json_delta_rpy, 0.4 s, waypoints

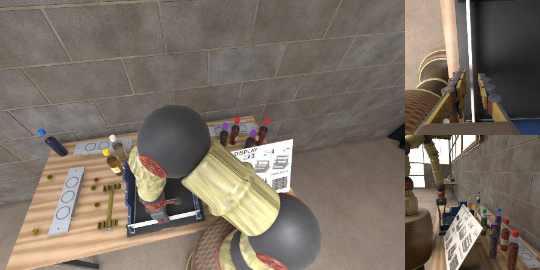R 340 185 837, 0 0 -100, 95 -31 0, 22. Base. Camera 42 156 1722, 55 -32 -77, -50 -87 0

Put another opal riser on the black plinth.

{"arm": {"position": {"x": 148.2, "y": -48.6, "z": 11.8}, "rotation": {"roll": -0.1, "pitch": -0.1, "yaw": 0.0}, "grip": 0.16}, "base": {"forward": 0.1, "left": 0.0, "turn_left": 0.0}}
